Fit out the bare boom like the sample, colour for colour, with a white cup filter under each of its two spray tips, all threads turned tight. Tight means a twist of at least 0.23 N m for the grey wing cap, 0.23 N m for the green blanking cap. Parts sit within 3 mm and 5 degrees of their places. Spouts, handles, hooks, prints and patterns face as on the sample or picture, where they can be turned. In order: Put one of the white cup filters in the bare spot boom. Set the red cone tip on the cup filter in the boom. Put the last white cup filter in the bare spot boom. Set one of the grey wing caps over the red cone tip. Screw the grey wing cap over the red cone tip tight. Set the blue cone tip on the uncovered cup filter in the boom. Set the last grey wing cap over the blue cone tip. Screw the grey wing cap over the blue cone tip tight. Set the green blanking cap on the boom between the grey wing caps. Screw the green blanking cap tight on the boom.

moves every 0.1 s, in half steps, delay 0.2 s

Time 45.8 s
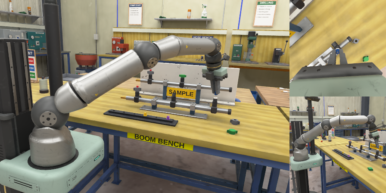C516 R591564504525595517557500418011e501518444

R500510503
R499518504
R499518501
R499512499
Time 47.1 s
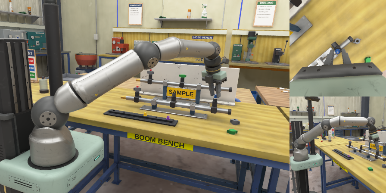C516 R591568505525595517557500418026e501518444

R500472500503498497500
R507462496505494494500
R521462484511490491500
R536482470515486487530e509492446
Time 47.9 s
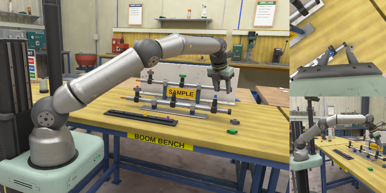C516 R599562498532589531565502424056e503515433

R540564466518486481500
R527568476516488482500
R518568487514490483500
R508556494509492487500
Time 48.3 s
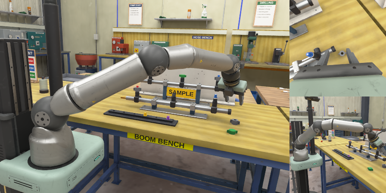C516 R610573489539579548575502434056e507521418

R504540498507494493500
R501522501504496496500
hold
hold
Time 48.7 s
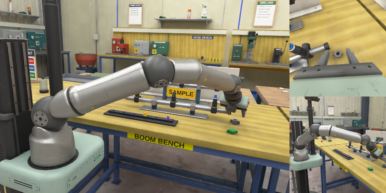C516 R612585487543570556579500439056e510527409

hold
hold
R500518500
R499536501
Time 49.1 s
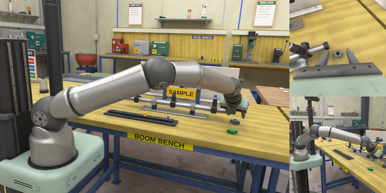C516 R612586487544570557580500439056e510528408

R499542501
R500532500
R499520499
hold
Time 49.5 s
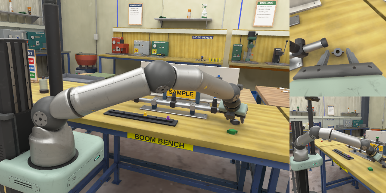C516 R612593488543570557580500439056e511531408

hold
R501500499500500500479
hold
hold
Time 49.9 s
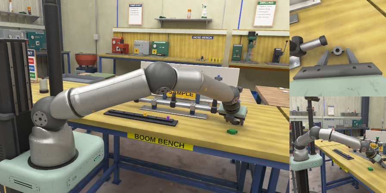C516 R612595488544570557580500439056e512532408

hold
R500496500
R500476500500502500500
R494452500499506501490
R472434498497510503500
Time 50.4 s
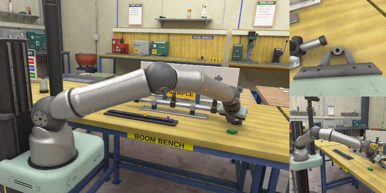C516 R612595487543570557580500439043e512532408

R446428493497516503500
R426430489496520504500
R413438488495520506500
R410442488496520504500
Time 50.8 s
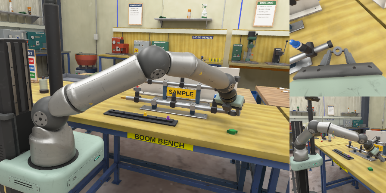C516 R606581487547571552574500433043e505517408

R412440489499520504500
R415434495499522504500
R425428501497524503500
R447418516496526502500
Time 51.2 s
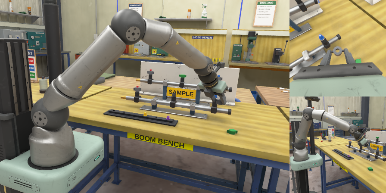C516 R586568484553573543563500422043e485493412

R471410531497528503500e444468549
R503410544499526501500
R534416551499524499500
R552426559499522499500
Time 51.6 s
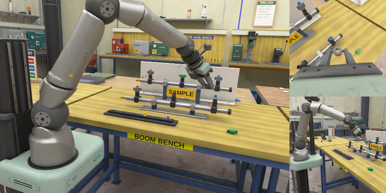C516 R574549487559575530546500411043e466481422

R559440557500522497500
R558482552500526494500
R551528545501530493500
R532568527503528491500
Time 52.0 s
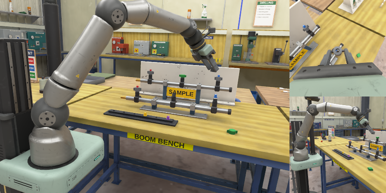C516 R584533499563575519529499404043e473486434

R513594507501522493500
R503598497501516493500
R500590497501514496500
R500564497500512497500
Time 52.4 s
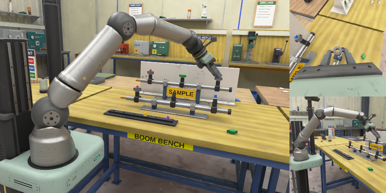C516 R591545505570572506509499400043e479494447

R501540499500508497500
R499520499
hold
hold
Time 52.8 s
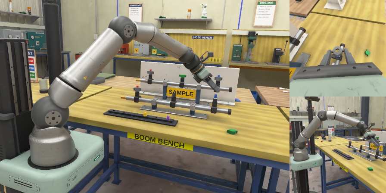C516 R591561504572569499500499400043e479497452

hold
R499514501
R499528501
R499532501
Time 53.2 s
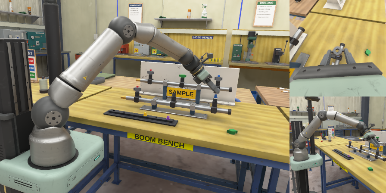C516 R591561504572569499500499400043e479496453

R500528500
R500524500
R500518500500504500500
R500508500500518500500
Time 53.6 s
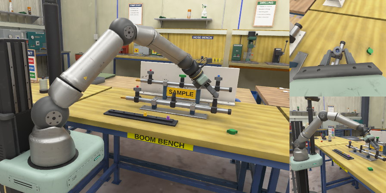C516 R591567505572569500500500400043e479498454

R500502500500530500500
R500502500500536500500
R500502500500534500510
R500502500500520500500
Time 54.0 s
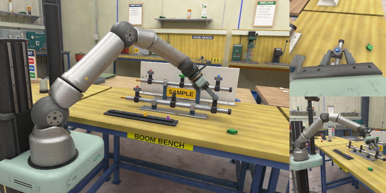C516 R591570504572569490487500401043e480501459

R501502501500506500500
R500498500
R500498500501500501500
R500500500502500507500
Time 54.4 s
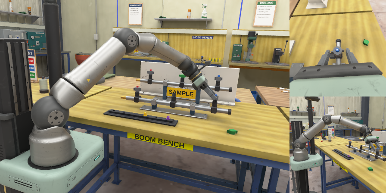C516 R591570504569569479471500404053e481506464

R500500500503500511500
R500500500503500508500
hold
hold
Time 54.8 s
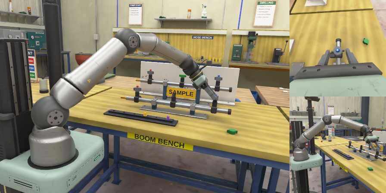C516 R591570505566573480471500404053e483506463

hold
R510498495
R522496488
R535498483
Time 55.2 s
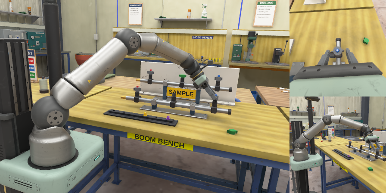C516 R591570504565574480471500404053e483506462

R539498479
R527500465
R510500452e503480467
R493498452e490468466
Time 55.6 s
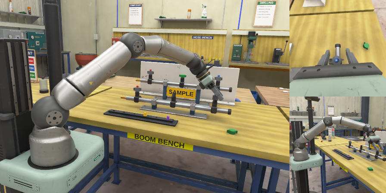C516 R598570500564574480471500404053e487510461

R482500461
R465500476
R453500489
R441498511
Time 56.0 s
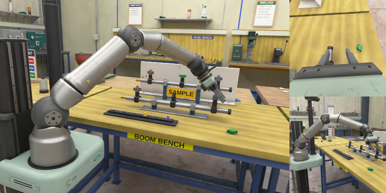C516 R596569491565574480471500404053e486504455

R439500528
R456502541
R486500550
R509502549
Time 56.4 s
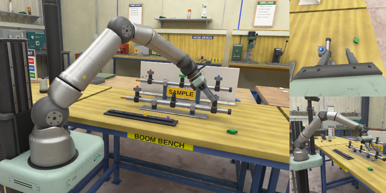C516 R584569494565573480471500404052e477497455

R527502539
R551502515
R568502492
R561502475
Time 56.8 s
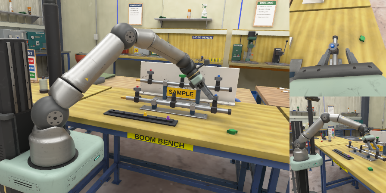C516 R587569503565574480471500404052e480501460

R546504469
R520500455
R500498450
R482498458
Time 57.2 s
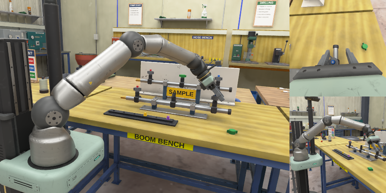C516 R598570497564574480471500404053e487509459

R467500474
R448500498
R434502515
R443500526
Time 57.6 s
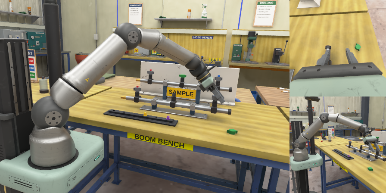C516 R594570489565573480470500405053e484502454

R464500532
R487502543
R506502549
R524502539
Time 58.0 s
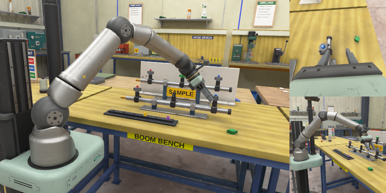C516 R583570496565574480471500404053e476496456

R539502520
R557500498
R567500481
R555500464
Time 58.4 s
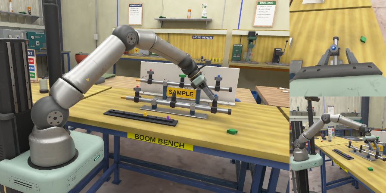C516 R589570503564574480471500404053e481503461

R530502462
R506500459
R489500457
R470498464
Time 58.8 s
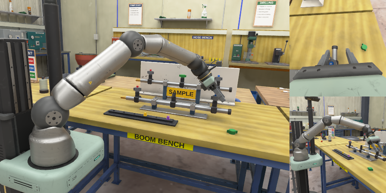C516 R599570496564574480471500404053e487508459

R455500480e471460481
R439502506
R433504525
R449504540
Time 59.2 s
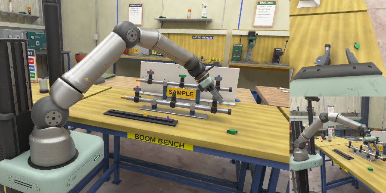C516 R592570489565573480470500405053e482500454

R478500545
R503500549
R520500546
R539502528
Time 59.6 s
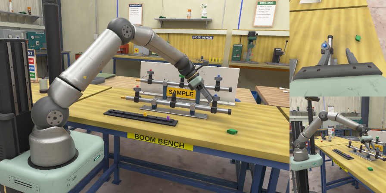C516 R583570498565573480470500405052e477497457

R554502504
R560500482
R557500468
R535500459
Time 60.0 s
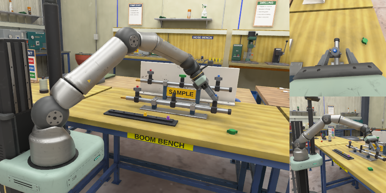C516 R592570502564574480471500404053e483505461

R512500454
R493498458
R479500467
R461500483
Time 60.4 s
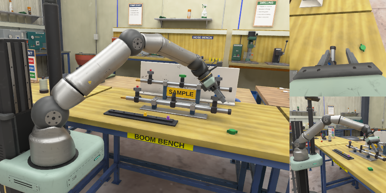C516 R598570493565574480471500404053e487507457

R446502499
R438502519
R443504529
R467504527
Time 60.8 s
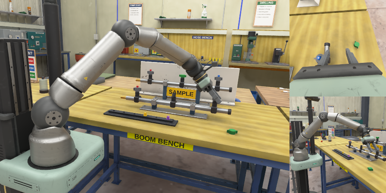C516 R589570490565573480470500404053e481499454

R489500520
R499500513
hold
hold
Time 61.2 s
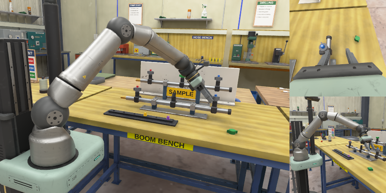C516 R583571495565574480471500404052e477497456

hold
R502500504500502500500
R502500507500508500500
R502500510500510500500
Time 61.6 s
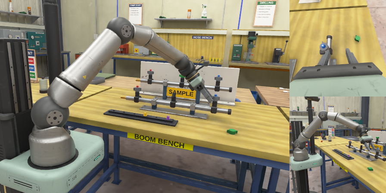C516 R583571495564574480470499405052e477497456

R502500510501512499500
R500500511501512499500
R502500513500512500500
R503500511500512500500
